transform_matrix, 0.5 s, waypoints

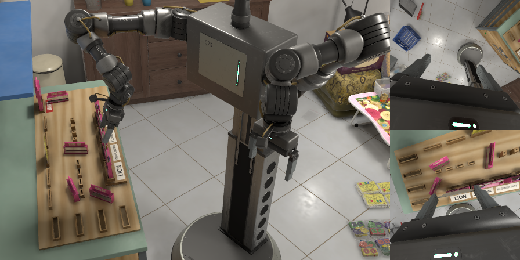R 427 -327 241, 34 -19 -92, -50 -87 0, 86. L 409 433 572, 0 0 -100, 0 -100 0, 110. Base. Camera 1228 952 1439, -56 -55 -62, -71 70 2
right matrix: 0.799 -0.498 0.338 0.427 -0.458 -0.867 -0.194 -0.327 0.389 0.000 -0.921 0.241; gripper: 0.086
left matrix: 1.000 0.001 0.000 0.409 0.001 -1.000 0.000 0.433 0.000 0.000 -1.000 0.572; gripper: 0.110
base: 0.000 0.000 0.000

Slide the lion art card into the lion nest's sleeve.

right matrix: 0.799 -0.498 0.338 0.426 -0.458 -0.867 -0.194 -0.327 0.389 0.000 -0.921 0.172; gripper: 0.083
left matrix: 1.000 0.000 0.000 0.409 0.000 -1.000 0.000 0.433 0.000 0.000 -1.000 0.572
